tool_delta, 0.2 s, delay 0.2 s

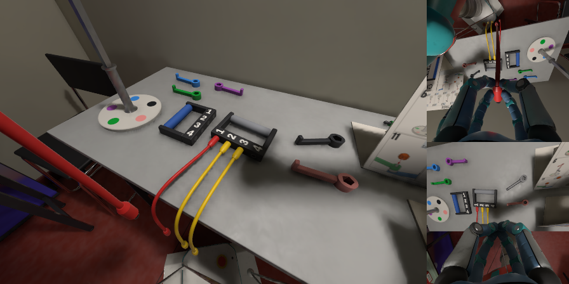R 185 -54 202, -5 98 17, 22 18 -96, 1, tips 0 -7 122, 8 0 123, 0 7 120, -8 0 122. L -94 -148 105, 15 96 22, -98 18 -12, 15, tips 0 11 122, 13 0 122, 0 -17 122, -16 0 122. Base. Head -8 48. Camera 296, 0 74 67, 100 0 0

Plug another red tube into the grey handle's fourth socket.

R500500500500500500499t500502499i495500497m500499499r506500497 L514468502503501498485t500483489i476500484m500525485r523500485 B500500500 E501500
